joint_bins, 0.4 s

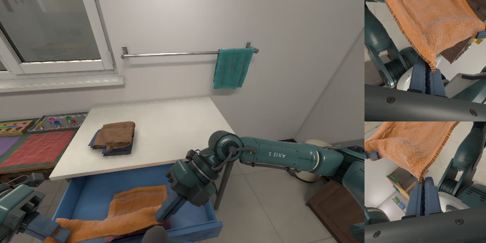R joints 59 44 -72 130 -77 57 67, 252 9 976, -34 73 -59, -5 -65 -76, 3. L joints 80 89 -96 127 136 -70 18, 246 218 970, -32 -74 -59, 9 -64 76, 3. Torso joints 395. Base. Camera 115 -13 1337, 79 -12 -60, -15 -99 0

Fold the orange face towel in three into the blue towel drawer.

128 128 129 125 131 130 125 0 128 125 129 125 129 127 128 0 128 128 128 128
